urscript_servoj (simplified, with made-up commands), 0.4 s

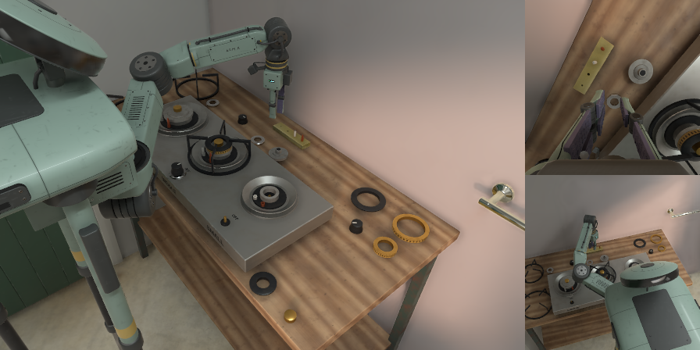R joints -57 108 81 82 -107 -102 29, 766 131 130, 0 0 -100, -84 -55 0, 25. Torso joints 610. Base. Camera 25 -737 840, 47 59 -65, 79 -62 1
servoj([-0.9920, 1.8850, 1.4077, 1.4283, -1.8635, -1.7731, 0.4999])
rq_move(201)
set_torso([0.610])
set_base([0.000, 0.000, 0.0000])

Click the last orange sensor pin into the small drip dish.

servoj([-0.7490, 1.8534, 1.4836, 1.2244, -1.8076, -1.7427, 0.6504])
